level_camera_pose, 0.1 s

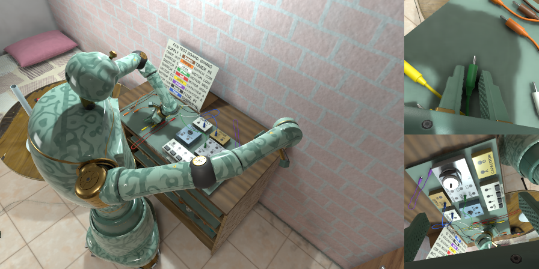R 247 770 558, -27 92 28, -73 0 -68, 110. L -237 1115 1011, -69 71 17, 24 0 97, 20. Base. Camera 1948, 6 77 63, 100 -7 0
R562692389473592528427500432110 L441779503431571517524500597020 B500500500

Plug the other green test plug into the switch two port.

L441779503431571517524500597000
